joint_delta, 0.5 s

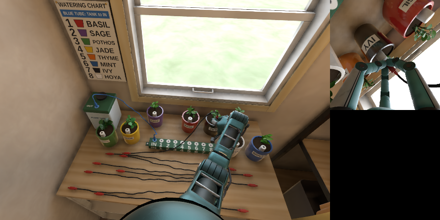R joints 28 38 60 4 -83 -45, 671 -217 146, 80 15 -59, 53 28 80, 3, tips 0 -5 149, 10 6 151, -10 6 151. Torso joints 705. Base. Head 6 48. Camera 105 10 838, 66 7 -75, 11 -99 0

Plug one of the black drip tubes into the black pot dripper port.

R499509453496526499509t500498502i475485481m526486481 B500500500
